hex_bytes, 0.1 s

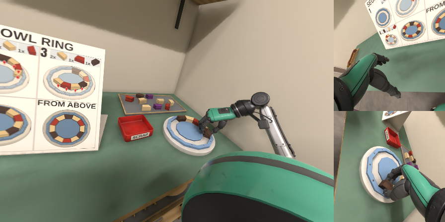R 256 271 392, 1 98 18, -99 0 10, 23, tips 15 26 124, 24 64 126, 7 64 125, -10 43 57, -22 42 52. L -321 190 -25, 0 100 0, 78 0 -63, 96, tips 15 12 123, 21 -106 124, 4 -106 125, -13 -107 122, -28 -104 102. Base. Head -52 18. Camera 314, 12 48 87, 97 -25 0

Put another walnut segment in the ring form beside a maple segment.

800800800800800800BDB8007F3800800800800800800800800800800800800800800800800800800800000800800800800800800800800800800800800800800800800800800800800
